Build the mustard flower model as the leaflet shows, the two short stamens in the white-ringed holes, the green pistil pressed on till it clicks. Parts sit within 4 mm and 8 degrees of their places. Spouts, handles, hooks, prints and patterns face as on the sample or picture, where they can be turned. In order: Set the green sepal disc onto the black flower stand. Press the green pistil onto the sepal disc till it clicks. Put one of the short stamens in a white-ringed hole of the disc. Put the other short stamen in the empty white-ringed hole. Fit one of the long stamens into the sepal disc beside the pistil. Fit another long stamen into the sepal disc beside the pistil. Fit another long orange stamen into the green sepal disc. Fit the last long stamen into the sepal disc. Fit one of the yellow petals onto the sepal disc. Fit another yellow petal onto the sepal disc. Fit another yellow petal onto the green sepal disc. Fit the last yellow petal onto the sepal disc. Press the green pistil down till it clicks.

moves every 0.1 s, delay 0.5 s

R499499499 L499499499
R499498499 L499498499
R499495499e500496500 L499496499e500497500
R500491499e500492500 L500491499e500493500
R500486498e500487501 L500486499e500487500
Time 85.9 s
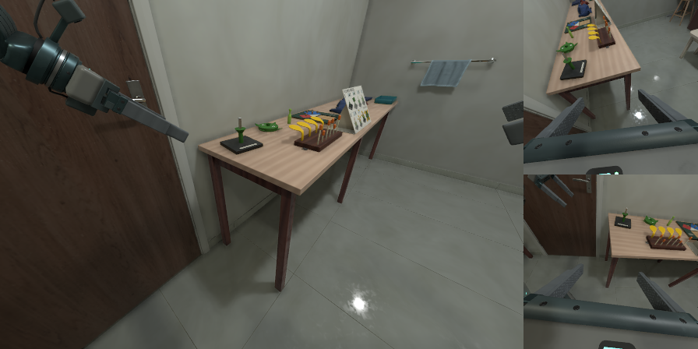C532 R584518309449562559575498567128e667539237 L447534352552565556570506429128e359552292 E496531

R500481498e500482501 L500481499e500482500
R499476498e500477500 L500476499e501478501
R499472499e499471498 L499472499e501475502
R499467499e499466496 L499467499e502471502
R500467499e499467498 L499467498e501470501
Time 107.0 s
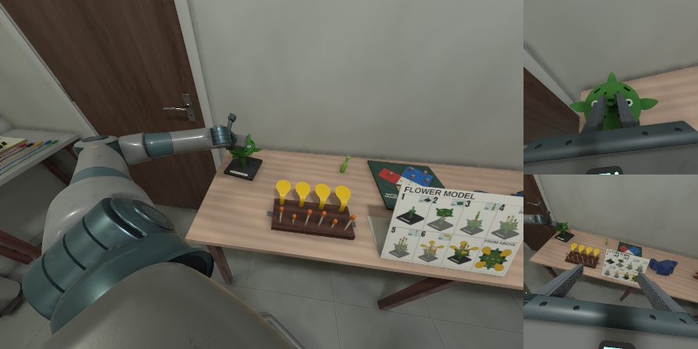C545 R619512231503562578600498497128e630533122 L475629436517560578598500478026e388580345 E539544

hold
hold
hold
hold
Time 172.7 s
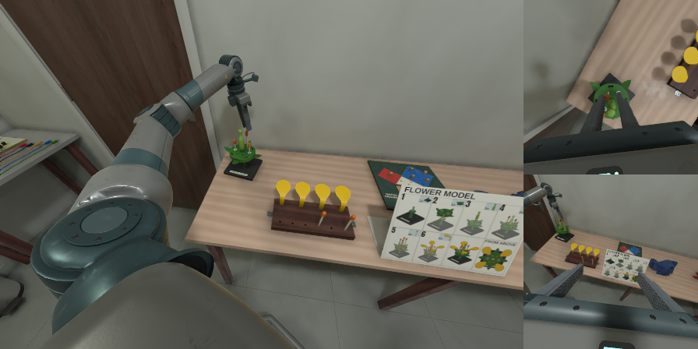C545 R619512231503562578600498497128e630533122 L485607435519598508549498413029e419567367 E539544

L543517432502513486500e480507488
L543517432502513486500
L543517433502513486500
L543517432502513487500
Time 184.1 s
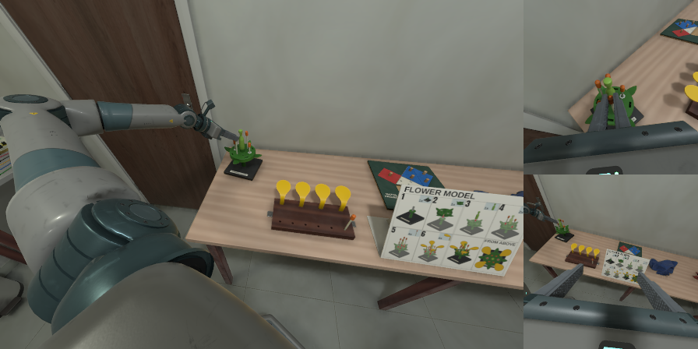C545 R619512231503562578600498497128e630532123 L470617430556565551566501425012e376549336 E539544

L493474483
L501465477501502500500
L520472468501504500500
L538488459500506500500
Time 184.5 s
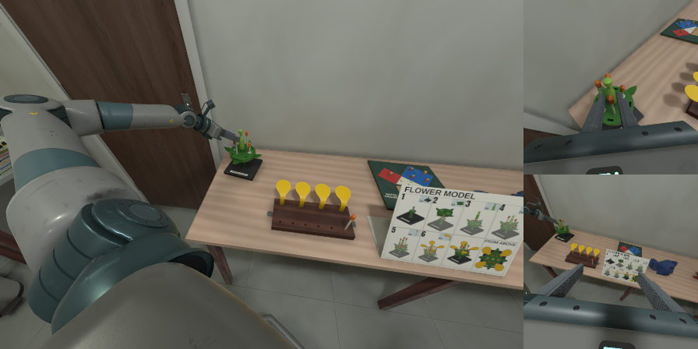C545 R619512231503562578600498497128e630533122 L470617429556565551566501425028e376548336 E539544

L551503453499507500500
L557510450499508500500
L558512449500508499500
L558512448500508499500
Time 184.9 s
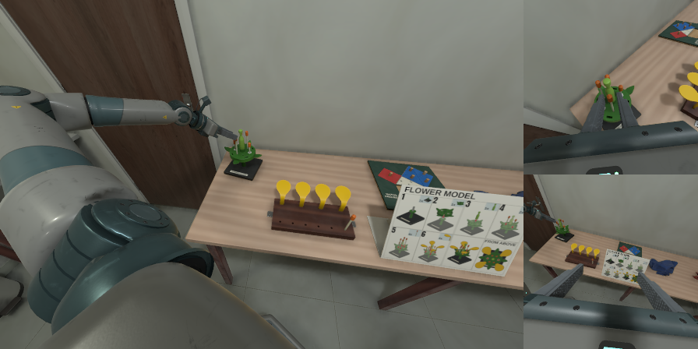C545 R619512231503562578600498497128e630533123 L468610424557565551565502424028e373541331 E539544

L558512448500508499500
L558512448500508499500
L558513449500508499500
L558513449500508500500
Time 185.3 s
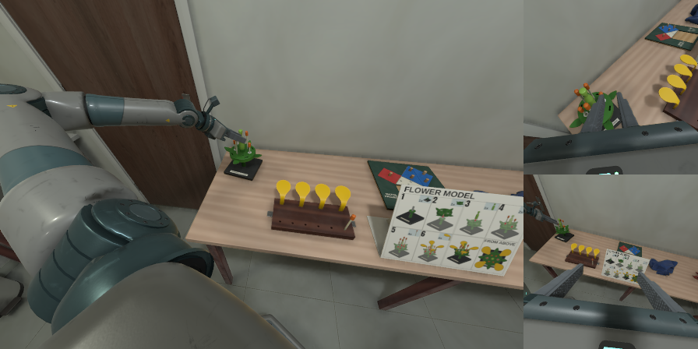C545 R619512231503562578600498497128e630532123 L484610411560566546560502420028e375545335 E539544

L558513449500508500500e534553527
L557512449500508500500
L557513449500508499500
L557513448500508499500
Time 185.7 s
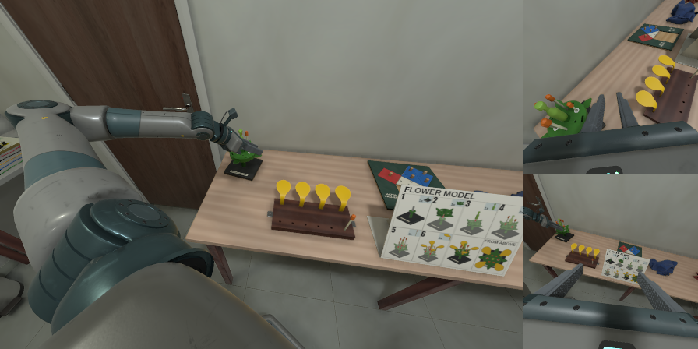C545 R619512231503562578600498497128e630533123 L502614395564565541553501415028e380558342 E539544

L558513448499508499500
L557513448499508500500e562554519
L558513448499508500500e567551517
L557513449500508500500e569548513
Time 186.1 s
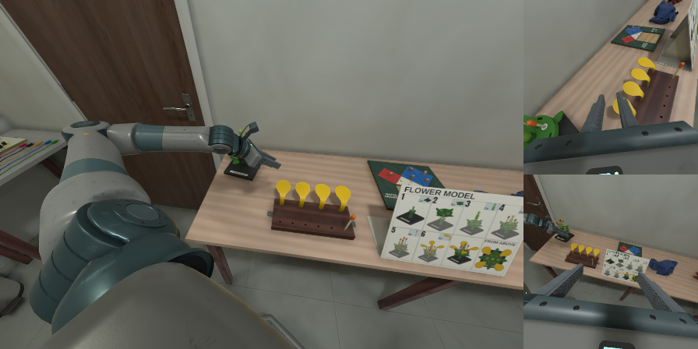C545 R619513231503562578600498497128e630533123 L518618381567565536546501411028e389571348 E539544

L557513449500508500500e572547508
L557512449500508500500e572544504
L557512449500508499500e573540499
L556514451500508499500e571536495
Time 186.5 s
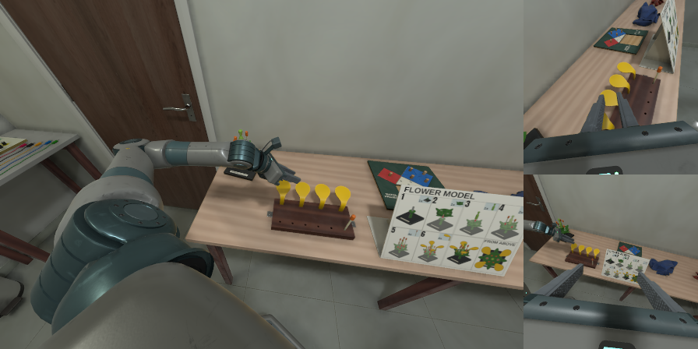C545 R619513231503562578600498497128e630533123 L537623365570565530538501408028e405589355 E539544

L554518459500507500500
L551521469500505500500
L545524484500503500500
L538526494
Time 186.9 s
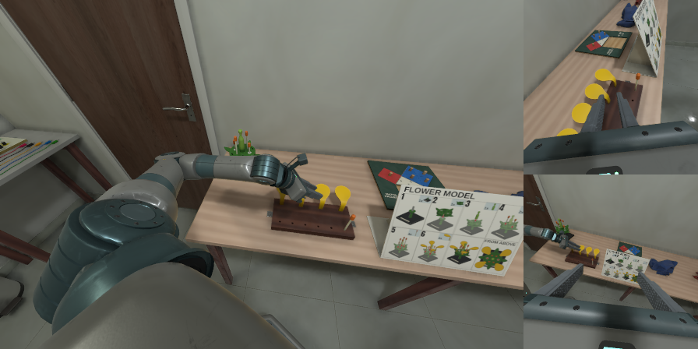C545 R619513231503562578600498497128e630533123 L555627350572565523530500405028e427604358 E539544

L530523501
L522520503
L513512503
hold
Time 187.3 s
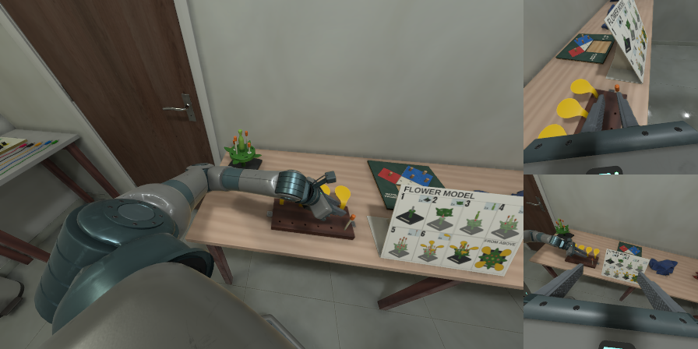C545 R619513231503562578600498497128e629533123 L573632337574565518523501403028e449615357 E539544

hold
hold
L499499500
hold
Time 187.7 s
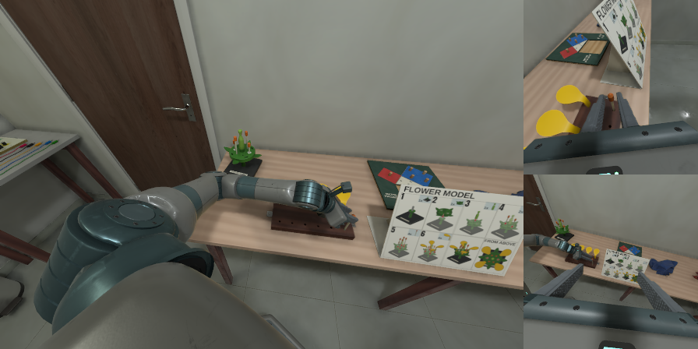C545 R619512231503562578600498497128e629532123 L584640335574565517522500402028e458620353 E539544

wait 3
L498499501
L497499501
hold
hold
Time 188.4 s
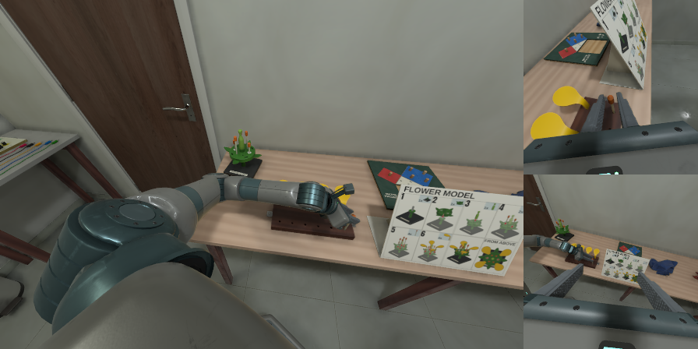C545 R619512231503562578600498497128e629533123 L586642336574565517522500402028e459621353 E539544

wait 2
L499499500500500500471
hold
L499498500
L499496500
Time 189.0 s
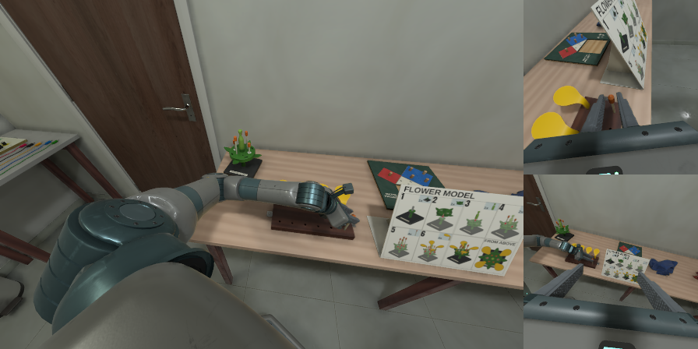C545 R619512231503562578600498497128e629533123 L585642336574565517522500402028e458621353 E539544

L499490500
L499483500e504491507
L498476500e506487509
L497470501e507484511
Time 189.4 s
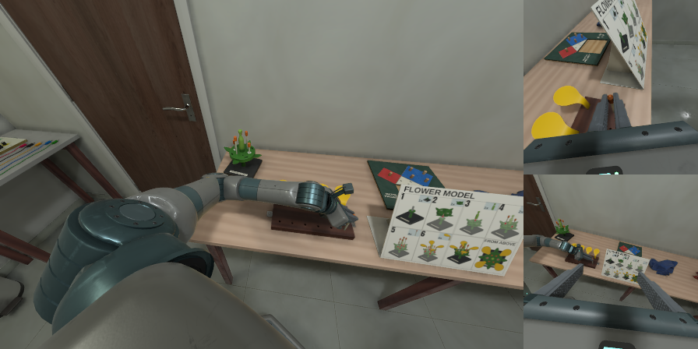C545 R619512231503562578600498497128e629533123 L585642336574565517522500402013e458621353 E539544

L491466506500498499500e502482512
L482464514500496500500e494481513
L468467527500492500500e478480513
L455471538500488500500e464480512
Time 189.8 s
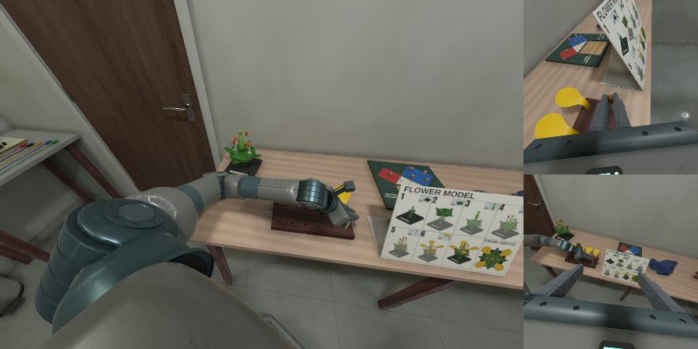C545 R619512231503562578600498497128e629533123 L585639336574565517522500402012e459620354 E539544

L446475546500485500500e453479511
L442477549500484500500e448477509
L441478550500484500500e447476506
L441479550500484500500e446474504
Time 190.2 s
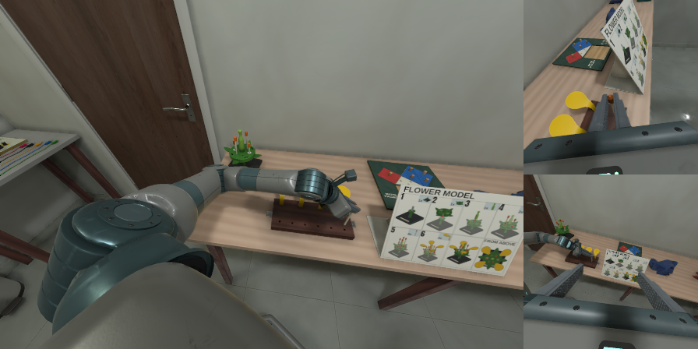C545 R619513231503562578600498497128e629533123 L582629339574565519524500403012e460615357 E539544

L441480550500484500500e444471502
L440480550500484500500
L440481550500484500500
L439482550500484500500
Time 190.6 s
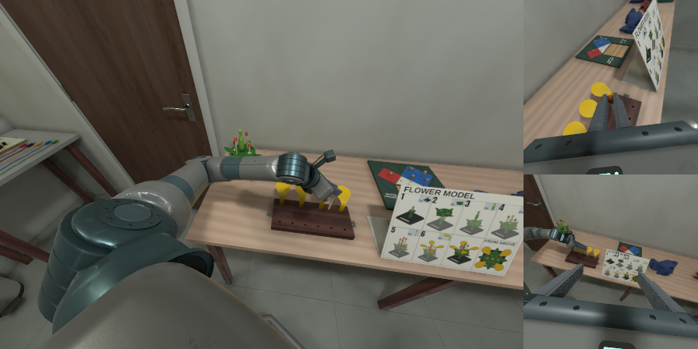C545 R619513231503562578600498497128e630533123 L564620354570565531541500409012e443606361 E539544

L439485550501484500500
L439486551501483500500
L439488551500483501500e451466487
L438489551500483500500e454462485
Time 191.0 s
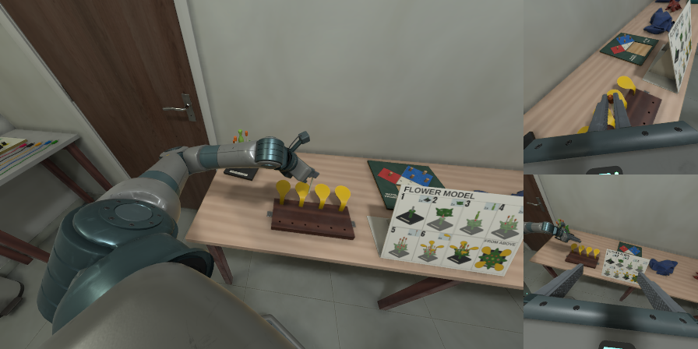C545 R619512231503562578600498497128e630533123 L548615368564565541554500416012e429599361 E539544

L438491551500483501500
L437493550500483500500
L438494550501483500500
L437495550501483500500
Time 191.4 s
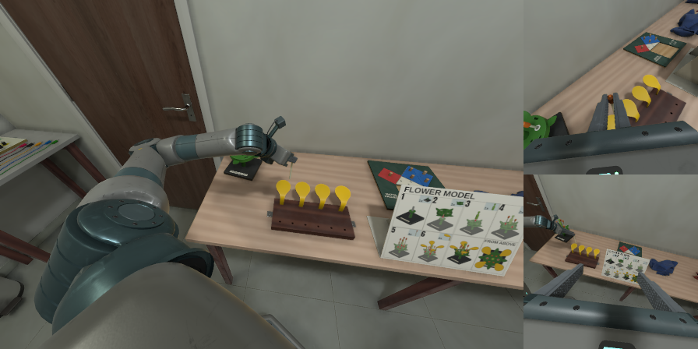C545 R619512231503562578600498497128e630533123 L527610386555565553569500428012e408587357 E539544

L437496551501483500500
L437496550500484500500
L439499548500484500500
L443502545500485500500
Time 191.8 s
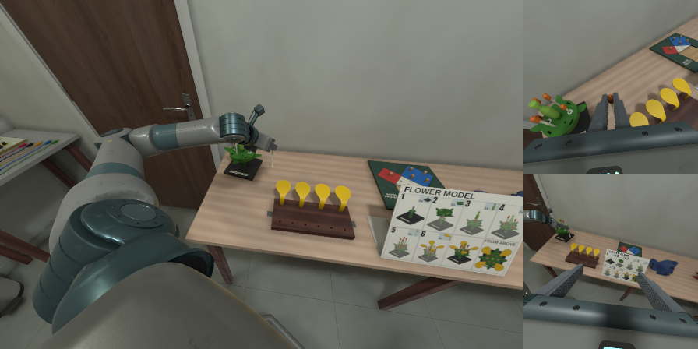C545 R619512231503562578600498497128e630533123 L510608400546565561580500440012e397578353 E539544

L457509534500488501500
L471515522
L485514510501496501500
hold
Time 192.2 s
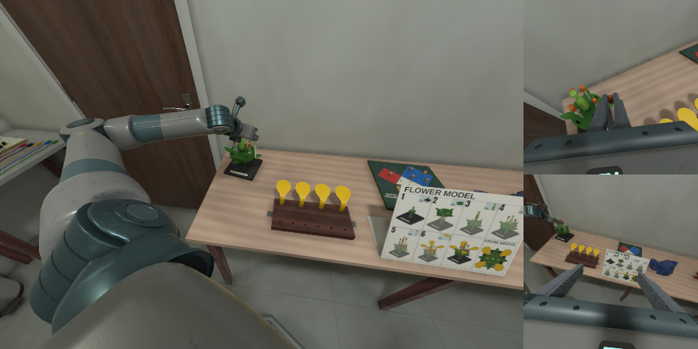C545 R619512231503562578600498497128e630533123 L491607416534565568589500455012e387567347 E539544

hold
hold
hold
hold
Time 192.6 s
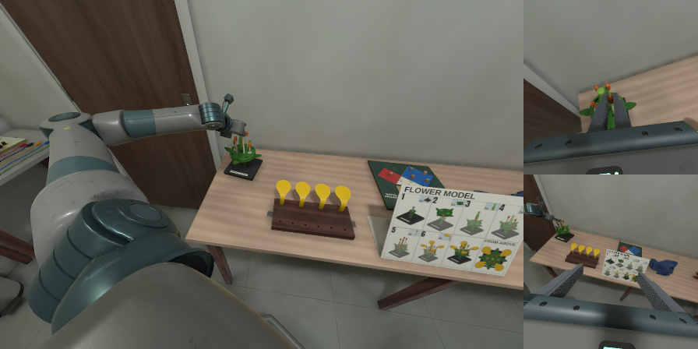C545 R619512231503562578600498497128e630533123 L478610427525565571594500466012e383562344 E539544

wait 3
L500499499
hold
hold
L500501498
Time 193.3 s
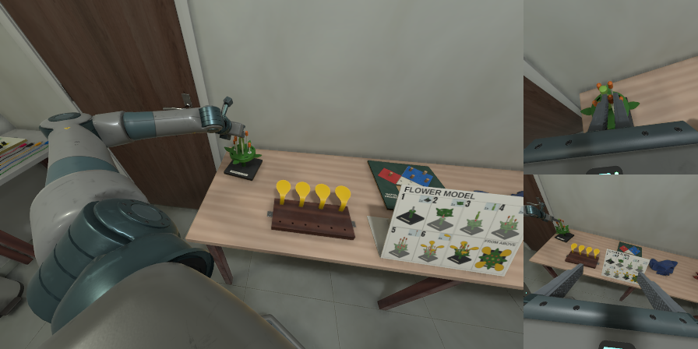C545 R619512231503562578600498497128e630533123 L477612427524565572595501467012e383562344 E539544

L501503497
L501507496
L500510497
L499513498
L500516499
L500518500
L500519500
hold
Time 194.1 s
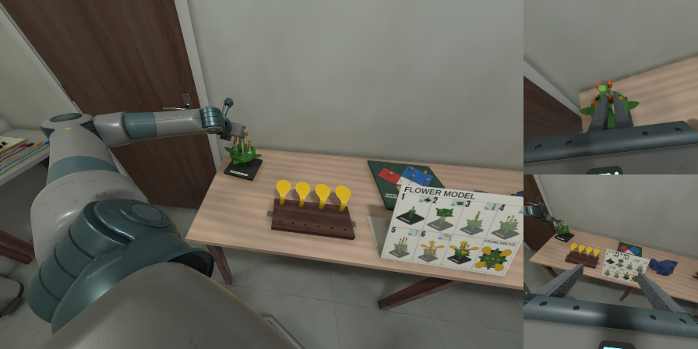C545 R619512231503562578600498497128e630533123 L477613427524565572595501467012e383563344 E539544

hold
L499506500
L499502500
L499501499
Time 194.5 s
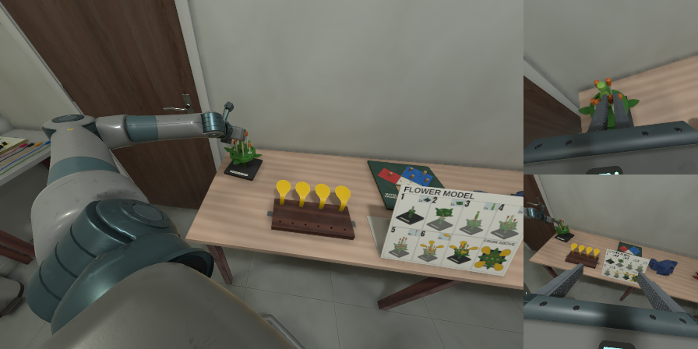C545 R619513231503562578600498497128e630533123 L477615427524564573595501467012e383564344 E539544

hold
hold
hold
L500500499499500500510
